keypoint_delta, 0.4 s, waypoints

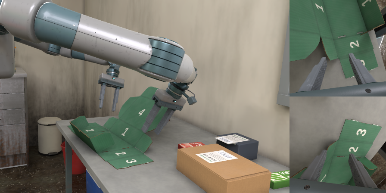R 40 334 1080, -44 89 13, -74 -28 -61, 60. L -177 335 1434, -8 89 -45, -88 -27 -39, 60. Base. Camera 434, 1 19 98, 100 -4 0

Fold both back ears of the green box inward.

R535522515485499488479479508 L531522524495478476479500490 B500500500
